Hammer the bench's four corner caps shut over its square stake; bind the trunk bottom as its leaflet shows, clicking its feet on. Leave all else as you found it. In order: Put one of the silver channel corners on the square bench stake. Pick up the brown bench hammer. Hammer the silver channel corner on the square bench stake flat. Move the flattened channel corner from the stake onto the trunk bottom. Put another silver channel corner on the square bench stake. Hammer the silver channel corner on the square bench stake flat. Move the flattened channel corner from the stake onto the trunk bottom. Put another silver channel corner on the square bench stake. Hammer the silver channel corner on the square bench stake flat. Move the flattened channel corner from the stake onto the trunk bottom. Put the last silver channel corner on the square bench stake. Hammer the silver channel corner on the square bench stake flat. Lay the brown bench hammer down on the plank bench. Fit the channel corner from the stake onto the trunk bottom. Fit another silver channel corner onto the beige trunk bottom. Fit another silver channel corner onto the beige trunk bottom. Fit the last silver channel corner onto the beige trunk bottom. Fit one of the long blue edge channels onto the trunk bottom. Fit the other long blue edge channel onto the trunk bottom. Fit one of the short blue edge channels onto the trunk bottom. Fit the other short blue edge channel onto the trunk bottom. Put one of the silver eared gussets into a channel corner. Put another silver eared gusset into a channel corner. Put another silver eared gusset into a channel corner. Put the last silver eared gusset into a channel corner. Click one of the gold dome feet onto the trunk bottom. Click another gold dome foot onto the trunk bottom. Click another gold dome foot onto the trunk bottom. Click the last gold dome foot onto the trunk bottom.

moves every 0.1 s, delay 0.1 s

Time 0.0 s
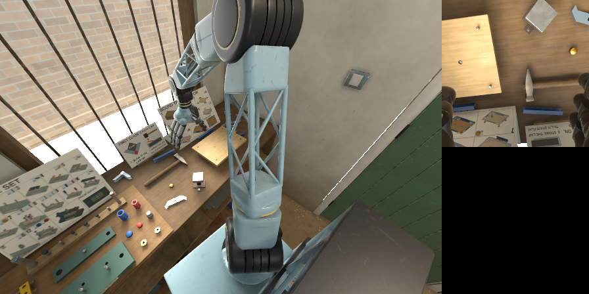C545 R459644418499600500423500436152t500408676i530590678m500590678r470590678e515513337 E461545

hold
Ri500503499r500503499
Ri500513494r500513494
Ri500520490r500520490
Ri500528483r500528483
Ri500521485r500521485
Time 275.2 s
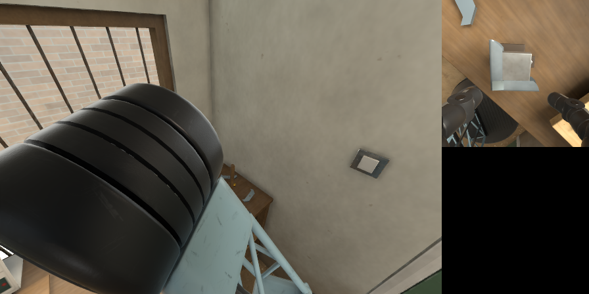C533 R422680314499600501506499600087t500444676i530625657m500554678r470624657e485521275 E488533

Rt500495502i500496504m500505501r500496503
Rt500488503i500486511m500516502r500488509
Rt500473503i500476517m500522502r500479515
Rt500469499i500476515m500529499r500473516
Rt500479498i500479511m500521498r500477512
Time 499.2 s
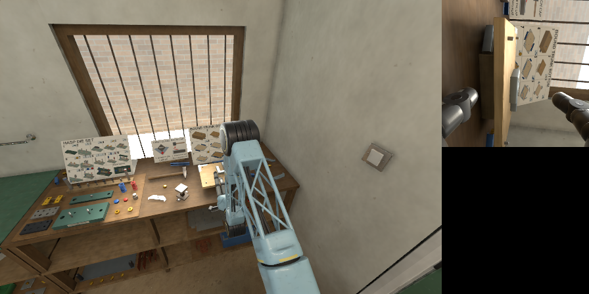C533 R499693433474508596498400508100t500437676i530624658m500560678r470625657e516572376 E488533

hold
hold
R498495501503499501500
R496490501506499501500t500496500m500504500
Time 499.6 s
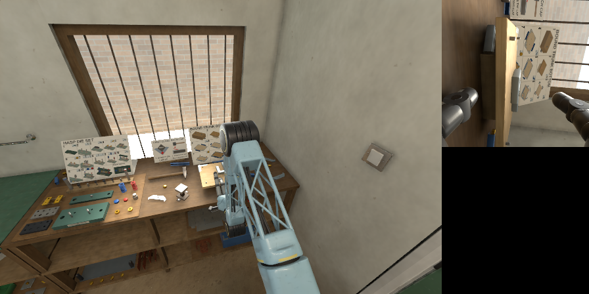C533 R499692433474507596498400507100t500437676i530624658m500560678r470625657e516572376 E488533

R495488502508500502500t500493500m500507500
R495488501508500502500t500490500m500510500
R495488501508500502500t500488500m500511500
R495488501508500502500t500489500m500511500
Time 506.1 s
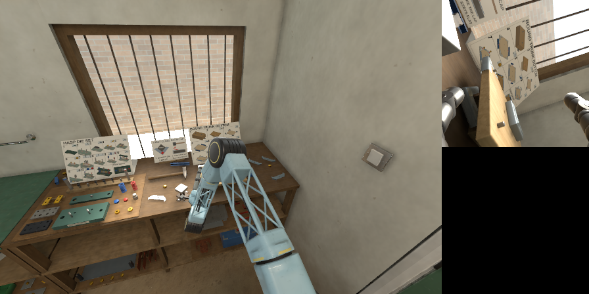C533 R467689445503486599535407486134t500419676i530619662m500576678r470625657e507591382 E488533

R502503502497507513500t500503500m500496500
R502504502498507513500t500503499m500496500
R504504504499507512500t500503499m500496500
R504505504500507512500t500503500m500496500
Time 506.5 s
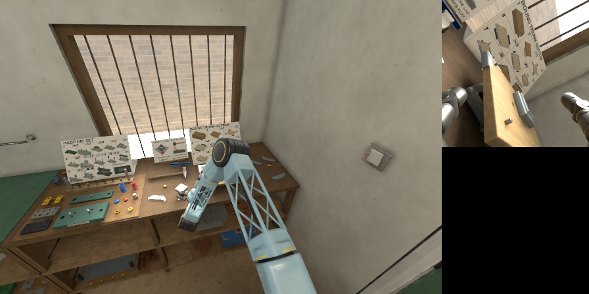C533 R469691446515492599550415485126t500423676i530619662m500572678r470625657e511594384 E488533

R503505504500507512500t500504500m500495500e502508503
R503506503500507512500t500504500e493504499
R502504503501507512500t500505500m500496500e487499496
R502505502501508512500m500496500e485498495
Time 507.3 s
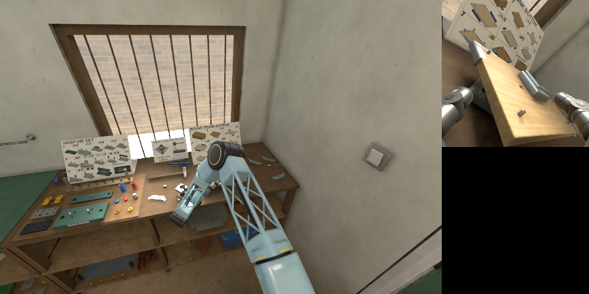C533 R471695449537500593572437471107t500432676i530619662m500562678r470625657e505596383 E488533

R504502508t500503500
R505501510t500504500
R505500510t500505500i500504496m500491500r500498502
R504500507t500501500i500506495m500499500r500500501
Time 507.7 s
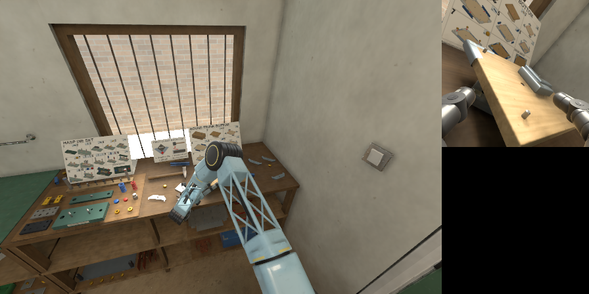C533 R473696452541501591575443467102t500435676i530619662m500561678r470625657e504596383 E488533

Rt500501500m500498500
Ri500505496m500504500
R500500499i500502498
Ri500501499r500501499
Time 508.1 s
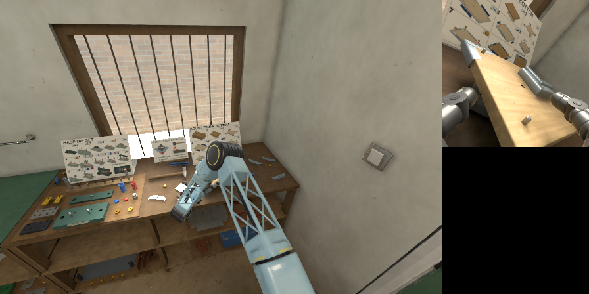C533 R474696454541501591575443467099t500437676i530624658m500559678r470624658e505596383 E488533

hold
R501500502
R503501506
R505501509
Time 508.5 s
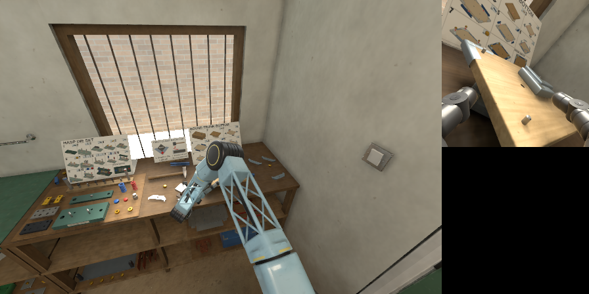C533 R474696454541501591575443468100t500437676i530624657m500560678r470623658e505596383 E488533

R506501509
R506500509
R505500508
R505500508
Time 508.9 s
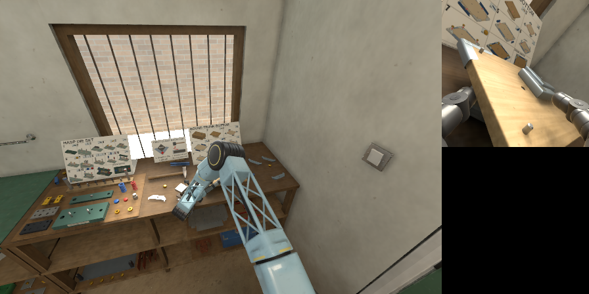C533 R476697458541501591575443467100t500437676i530624657m500560678r470623658e507596384 E488533

R504500508
R504501506
R502502503
R500503500
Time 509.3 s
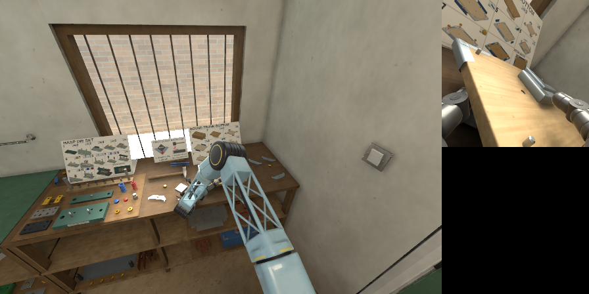C533 R478697461541501591575443467100t500437676i530624657m500560678r470623658e508597384 E488533

R500503500
R500503500
hold
R500502499t500498500
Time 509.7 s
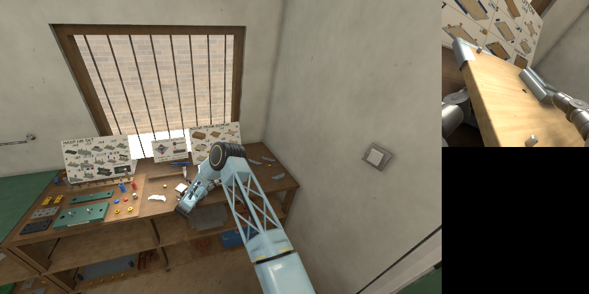C533 R477698461540501591576444467098t500439676i530624657m500560678r470623658e507598384 E488533

R498502498
R496502496t500497500
R494502496t500496500
R494502495
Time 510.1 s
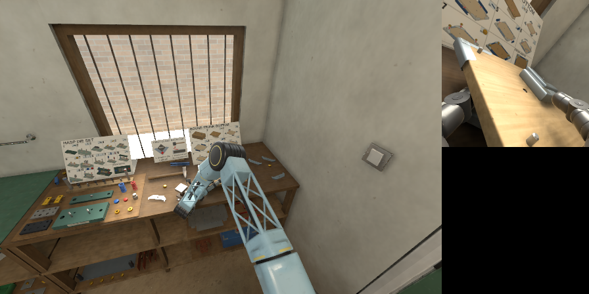C533 R476698460541501591576444467097t500440676i530624657m500560678r470623658e506598384 E488533

R495501496t500495499
R495501496499500499500t500494499
R495501496
R495502496
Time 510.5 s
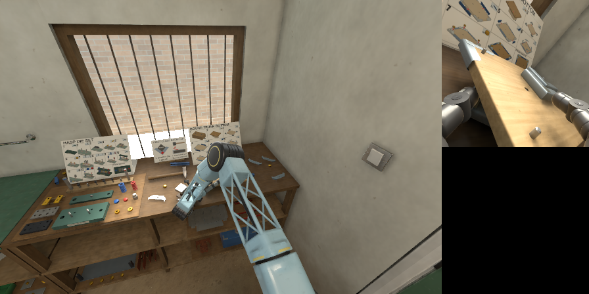C533 R474698458541501591575443467099t500438676i530624657m500560678r470623658e505598384 E488533

R495501496t500496500
R495501496
R495500496
R496500497t500501500
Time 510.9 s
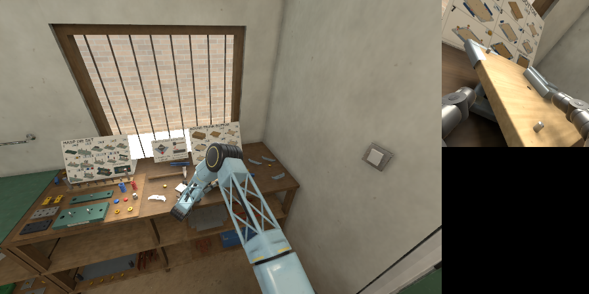C533 R473698457541502591575443468102t500435676i530624657m500560678r470623658e504598383 E488533

Rt500503500
hold
hold
hold
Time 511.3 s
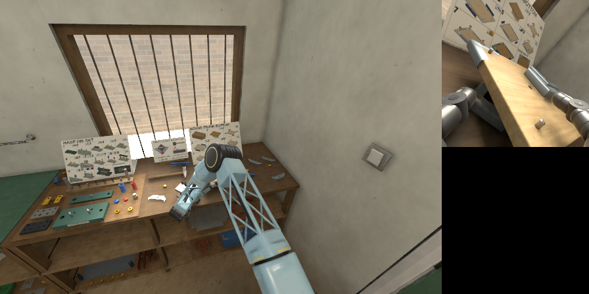C533 R471698456541502591575443468101t500436676i530624657m500560678r470623658e503599383 E488533

R498498493500499499500t500499500m500502500
R497496485500498497500
R496494481500498496500t500498500m500503500
R498494482499498495500t500499500m500502500
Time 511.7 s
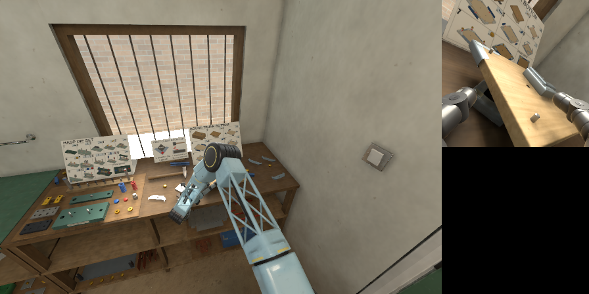C533 R470697451539500592574440469103t500436676i530624657m500562678r470623658e502597382 E488533

R499494488499496492500t500496500m500504500
R500493493499493489500t500499500m500501500
R500493497499492487500t500496500m500504500
R500492496499492486500t500499500m500501500
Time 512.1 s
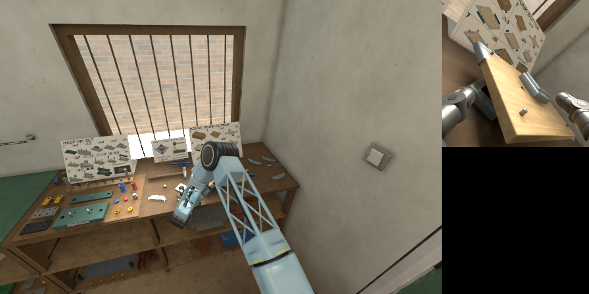C533 R470695448532498595568431475107t500434676i530624657m500564678r470623658e500594380 E488533

R499493496499492486500t500496500m500504500
R498493496499492487500t500499500m500501500
R498493496500493487500t500496500m500504500
R498493496501493487500t500499500m500501500
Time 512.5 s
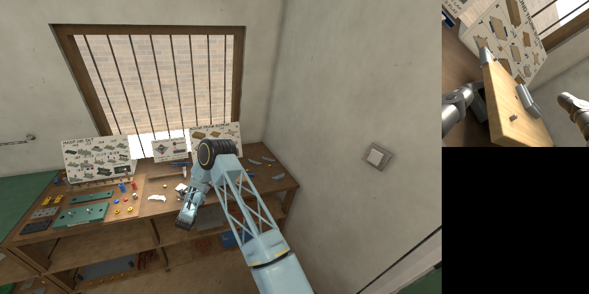C533 R469691446518493598554417484113t500431676i530624657m500567678r470623658e497588377 E488533

R499495497501493487500t500495500m500504500
R499495498501493487500t500498500m500501500
R500497498502493487500t500495500m500504500
R499497497503492488500t500499500m500501500
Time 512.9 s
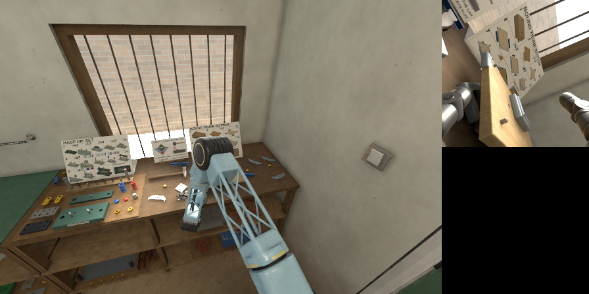C533 R468689445508489599541410487118t500428676i530624657m500570678r470623658e494586375 E488533

R498498496503492488500t500496500m500504500
R498497497503493488500t500499500m500501500e494500497
R498498497504494488500t500495500m500504500
R499499496504493488500t500498500m500501500
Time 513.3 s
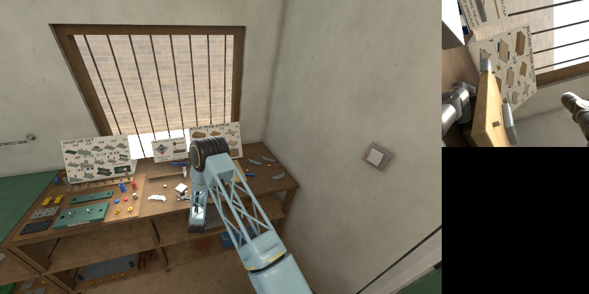C533 R467688444495484599526404486124t500426676i530624657m500573678r470623658e491585373 E488533

R498499495505493488500t500496500m500504500
R499498495505494489500t500499500m500501500
R506500497504495491500t500496500m500504500
R515500499503496494500t500499500m500501500
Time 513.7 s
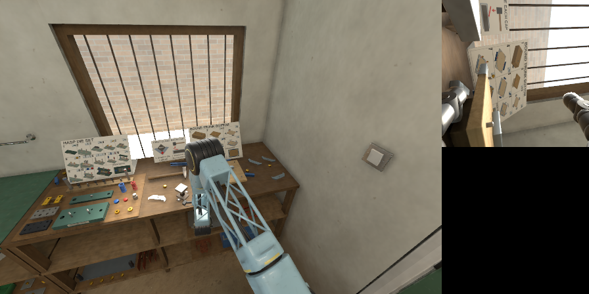C533 R466688442483480596511402481130t500422676i530624657m500576679r470623658e487586371 E488533

R520501500502496496500t500496500m500504500
R520501501502496496500t500493500m500507500
R520501503t500490500m500510500
R520501505t500492501m500510500
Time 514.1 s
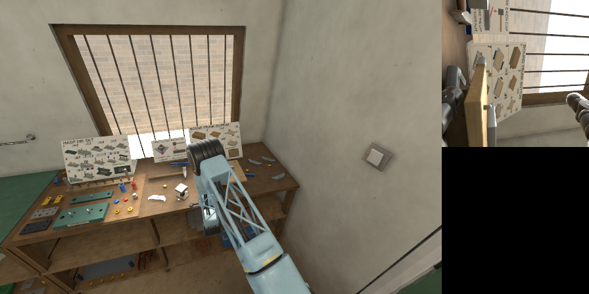C533 R475688442477478595505403478147t500414676i530624657m500584678r470623658e488588373 E488533

R521501506
R520501506t500496500
R518500508
R514500510
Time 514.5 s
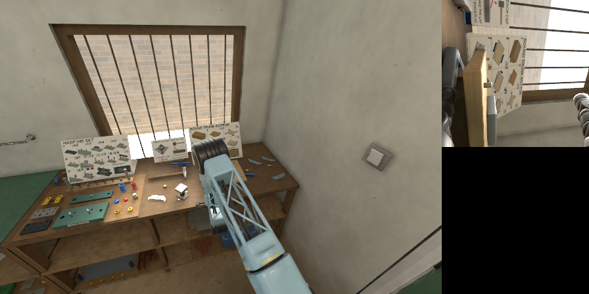C533 R483688445476478595505403478152t500408676i530624657m500591678r470623658e492589375 E488533

R508500510
R501500508
R497500505
R494499505
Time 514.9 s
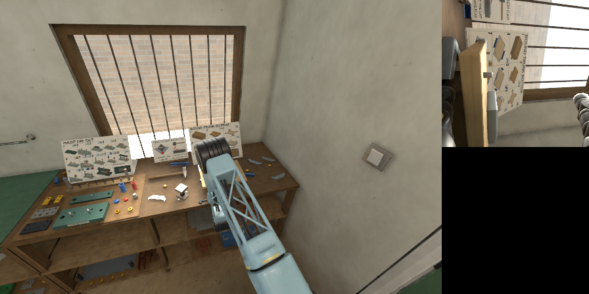C533 R485689448477478595505402479152t500407676i530624657m500591678r470623658e494589376 E488533

R492500505
R491500506
R490499505t500501500
R489499505
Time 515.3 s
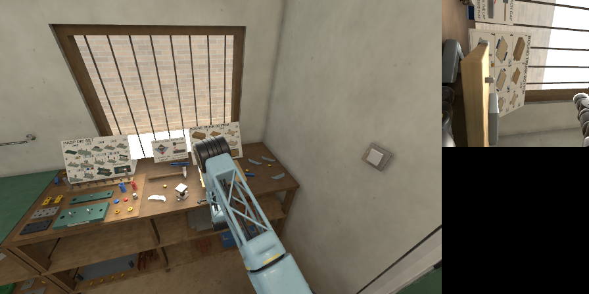C533 R483689449477481595503402481152t500406675i530624657m500591678r470623658e493587375 E488533

R488499505t500503501
R491500501
R492499498
R492500498
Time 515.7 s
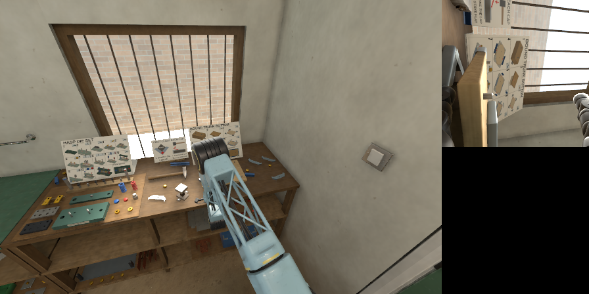C533 R478688449477478595505402479152t500408676i530624657m500591678r470623658e491589374 E488533

R492500499
R492500499t500499500
R492500499
R492500499
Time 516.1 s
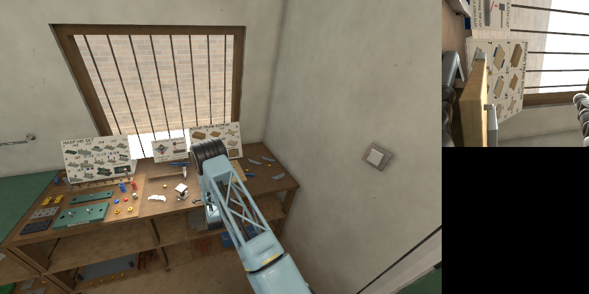C533 R475689449477478595505403478152t500407676i530624657m500591678r470623658e490589374 E488533

hold
R499500499
R507500497502500500500
R513499495504500501500
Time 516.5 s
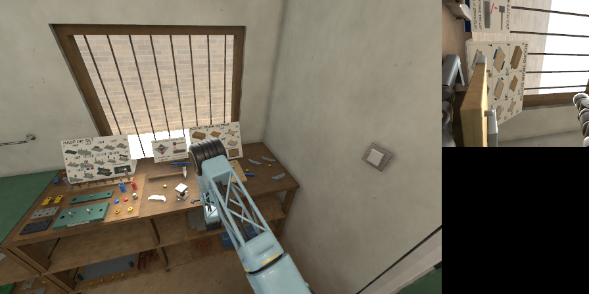C533 R474688448477477594505403477152t500407676i530625657m500591678r470623658e489589374 E488533

R513500496504500501500
R511499498503500501500
R509499500503500500500
R509499500
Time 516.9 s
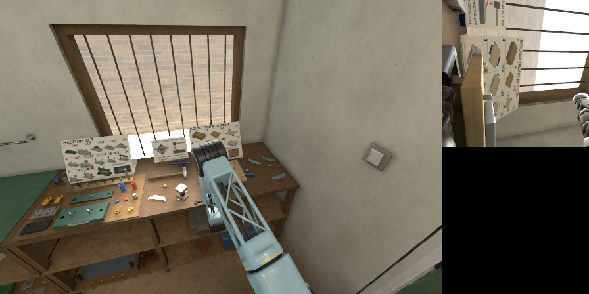C533 R479688447477472593506404473152t500407676i530625657m500591678r470623658e491592375 E488533

R505500500501500501500
R502500500501500501500
hold
hold
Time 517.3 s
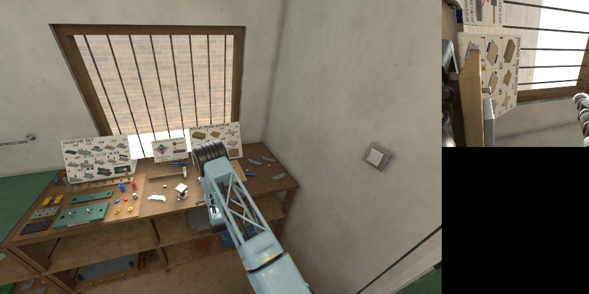C533 R481688447477471593507404472152t500407676i530625657m500591678r470623658e491593376 E488533

R498500505
R496500510499499500500
R495500513
R496500512
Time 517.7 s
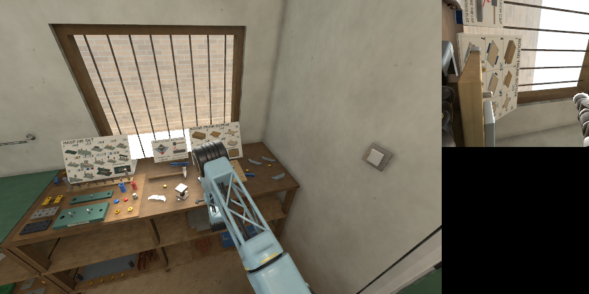C533 R479688451476471593507404472152t500407676i530625657m500591678r470623658e491593376 E488533

R496501512
R496501512
R495500512
R494499512
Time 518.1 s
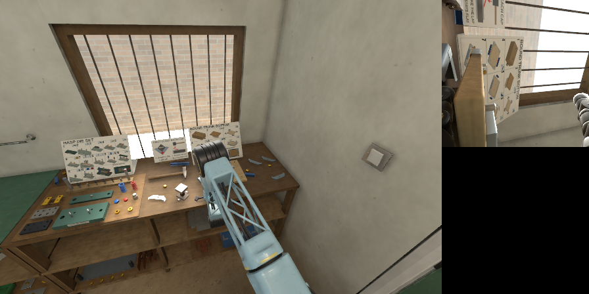C533 R477688456476471593507404472152t500407676i530625657m500591678r470623658e491594376 E488533

R494500511499500499500
R494500511
R491499509t500501500
R488499507
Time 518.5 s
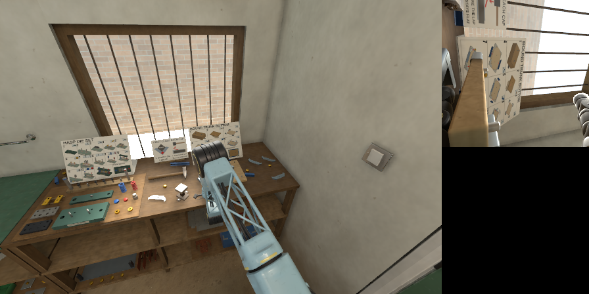C533 R474689460476472593506404473152t500407676i530625657m500591678r470623658e491594376 E488533

R487498503
R489499500
R489499498
R489499498
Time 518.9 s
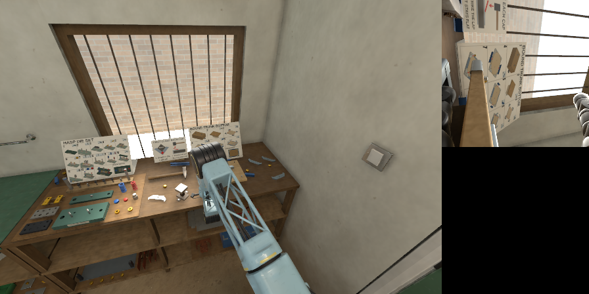C533 R470689460476471593507404472152t500408676i530625657m500591678r470623658e489595375 E488533

R489499497
R489499497
R489499496
R489499496
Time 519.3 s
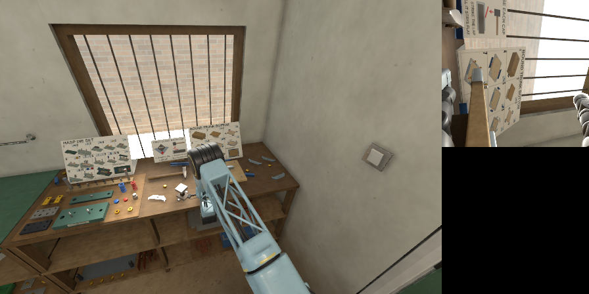C533 R465689459476472593506404472152t500408676i530625657m500591678r470623658e487595374 E488533

R489499495t500499500
R489500494
R490500493
R491500493
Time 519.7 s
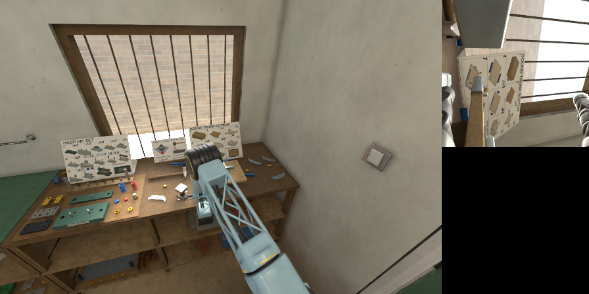C533 R461688457476472593507404473152t500407676i530625657m500591678r470623658e485594373 E488533

R491500493t500501500
R491500493
R495500495
R499500497
